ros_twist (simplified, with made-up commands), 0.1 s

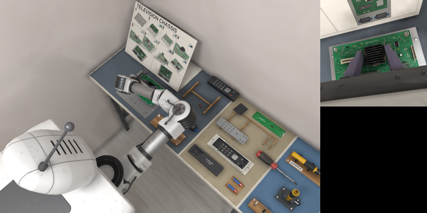R 705 317 37, 62 -1 -79, -1 -100 0, 49. Base. Camera 245 -395 1282, 28 41 -87, 70 -71 -10

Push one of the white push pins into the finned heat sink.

twist: {linear: {x: -0.006, y: -0.011, z: 0.125}, angular: {x: -0.01, y: -0.02, z: 0.08}}
gripper: {position: 0.049}
cmd_vel: {linear: {x: 0.000, y: 0.000}, angular: {z: 0.00}}
